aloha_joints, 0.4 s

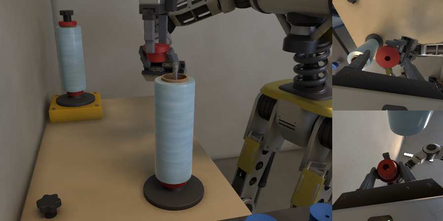R joints 63 47 -114 105 -104 -81 -24, 429 -101 322, 53 53 67, -71 71 0, 62. L joints 104 -5 -92 70 -76 92 -150, 429 -100 343, 0 -1 -100, -71 -71 0, 94. Torso joints 450. Base. Camera 787 581 470, -46 -81 -36, -87 49 0
[1.821, -0.094, -1.603, 1.214, -1.318, 1.599, -2.616, 0.85, 1.095, 0.815, -1.998, 1.828, -1.817, -1.416, -0.413, 0.56, 0.450, 0.000, 0.000, 0.000]

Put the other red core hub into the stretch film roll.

[1.818, -0.100, -1.611, 1.213, -1.324, 1.597, -2.613, 0.49, 1.095, 0.815, -1.998, 1.828, -1.817, -1.416, -0.413, 0.44, 0.450, 0.000, 0.000, 0.000]
